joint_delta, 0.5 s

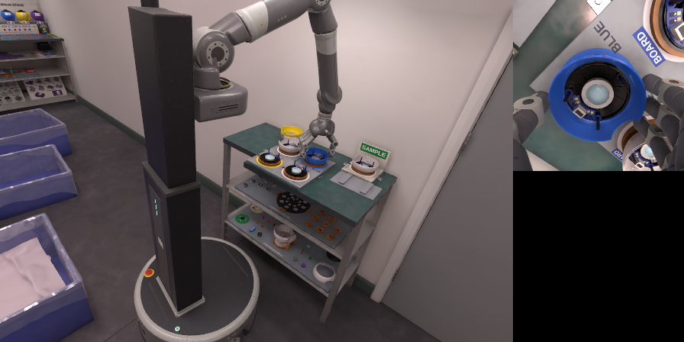R joints 11 57 2 101 -10 25 -159, 582 -84 64, 0 0 -100, -84 55 0, 115, tips 0 -71 175, 30 60 178, 0 67 177, -30 60 178. Torso joints 929. Base. Camera -406 -824 674, 55 65 -53, 79 -60 9

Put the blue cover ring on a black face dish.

R521500525500444503549510t500494500i500506500m500506500r500506500 B500500500
